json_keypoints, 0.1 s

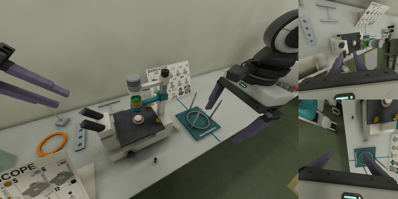R 370 -240 1076, 0 0 -100, 98 21 0, 126. L 370 286 1163, 26 -51 -82, 36 -73 58, 41. Base. Head 2 42. Camera 153 3 1364, 74 3 -67, 4 -100 0
{"right": {"points": [369.7, -239.6, 1196.5, 298.9, -255.3, 1076.2, 441.3, -224.4, 1076.7]}, "left": {"points": [338.4, 348.0, 1261.4, 381.0, 264.1, 1181.0, 358.8, 308.9, 1145.8]}, "base": [0.0, 0.0, 0.000], "head": [0.038, 0.735]}

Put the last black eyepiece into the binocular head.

{"done": true}
